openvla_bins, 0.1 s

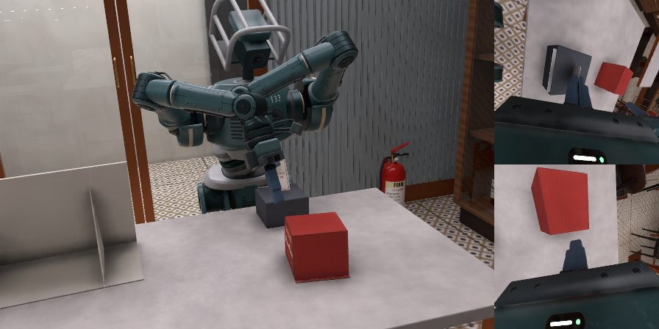R 67 72 1051, 29 95 -9, 20 -15 -97, 0. L 77 -4 1327, 44 88 -15, 18 -26 -95, 0. Base. Camera 571, -6 -95 -32

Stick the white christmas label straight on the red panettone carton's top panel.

128 128 128 128 128 128 0 128 120 122 128 128 128 0 128 128 128
